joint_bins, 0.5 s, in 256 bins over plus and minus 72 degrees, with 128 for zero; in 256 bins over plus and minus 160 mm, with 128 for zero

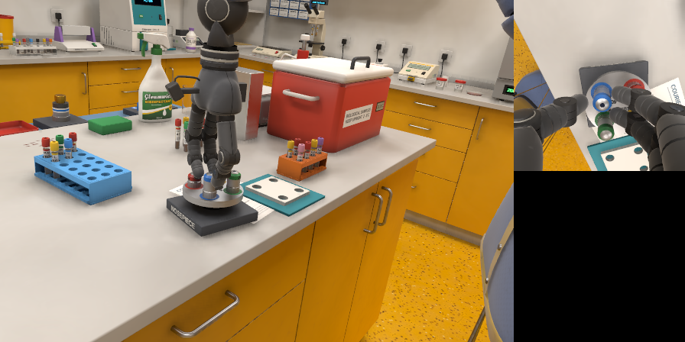R joints 138 7 -132 117 -40 29 -128, 624 44 105, 0 -1 -100, 80 -60 0, 28, tips 0 -26 176, 15 24 178, -15 24 178. Torso joints 618. Base. Camera 298 658 380, 34 -87 -36, -91 -40 10

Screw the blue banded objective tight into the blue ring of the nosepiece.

125 130 131 128 124 127 117 46 128 128 128 128 128 128 128 128 128 128 128 128 128
